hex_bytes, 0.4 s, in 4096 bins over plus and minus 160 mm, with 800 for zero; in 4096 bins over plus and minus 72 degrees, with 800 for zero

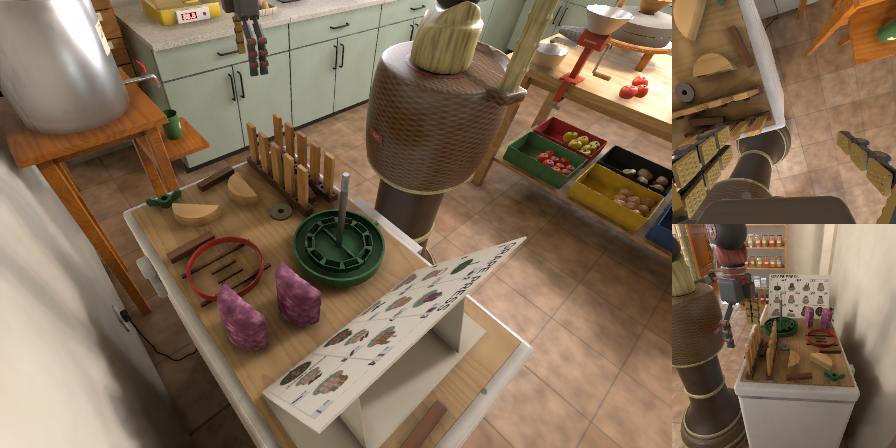R -203 401 938, 0 100 0, -46 0 89, 132. Base. Camera 674, 4 73 68, 100 -6 0

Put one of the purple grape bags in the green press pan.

8C95E48588037FD7B30007FC7FF800
